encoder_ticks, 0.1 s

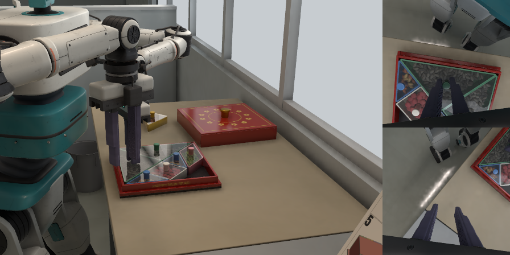R joints 111 62 -95 128 -74 95 -78, 340 -240 183, 0 0 -100, 59 81 0, 40. L joints 84 21 -94 128 82 -89 147, 278 41 54, 0 0 -100, -65 76 0, 17. Torso joints 380. Base. Camera 619 -1141 593, -14 93 -35, 99 16 2
3311,2753,970,3506,1209,3127,1166,40,3005,2288,980,3500,2978,1040,3726,17,380,0,0,2048

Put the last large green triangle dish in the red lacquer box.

3311,2753,970,3506,1209,3126,1166,40,3001,2288,976,3498,2972,1042,3725,40,380,0,0,2048
